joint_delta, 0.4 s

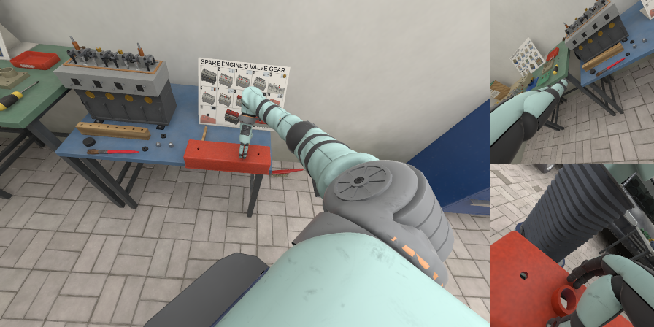R joints 46 45 -21 42 131 -136 -82, 466 -407 785, 0 0 -100, -59 81 0, 52, tips 13 7 104, 20 72 105, 5 72 105. L joints 45 101 -26 123 107 -70 52, 448 331 1083, 0 0 -100, -98 22 0, 25, tips 46 -87 63, 22 -120 82, 4 -129 85. Torso joints 252. Base. Head -40 48. Camera 112 -51 1370, 41 -43 -80, -64 -76 8

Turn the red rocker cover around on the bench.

R501498500499495503498488t500508500i500492500m500492500 L500500500500500500500499t500500500i501499500m500500500 B500500500 E501500
